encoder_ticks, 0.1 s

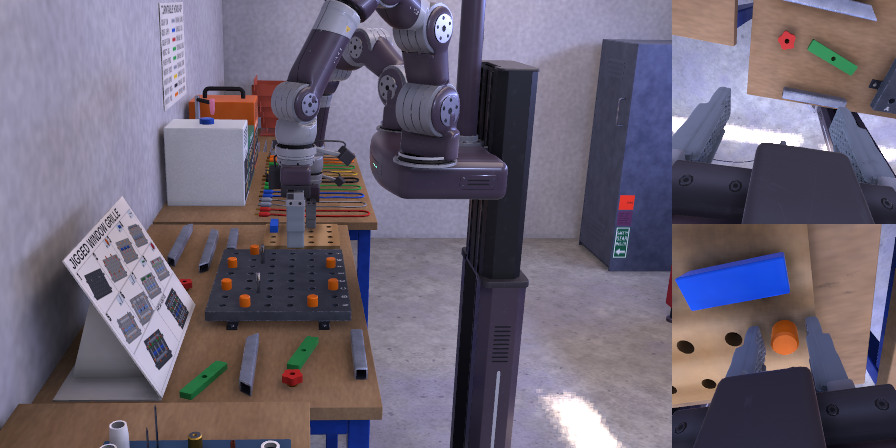R joints 54 56 42 68 0 14 -54, 286 -499 38, 0 0 -100, 0 -100 0, 40. L joints 43 10 38 96 0 37 -43, 323 432 301, 0 0 -100, 0 -100 0, 94. Torso joints 881. Base. Camera 309 1671 692, -4 -96 -29, -100 4 2
2662,2688,2522,2823,2047,2208,1434,40,2537,2163,2476,3137,2048,2465,1558,94,881,0,0,2048

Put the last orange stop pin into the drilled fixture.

2661,2692,2522,2821,2047,2205,1435,40,2537,2163,2476,3137,2048,2465,1559,94,881,0,0,2048
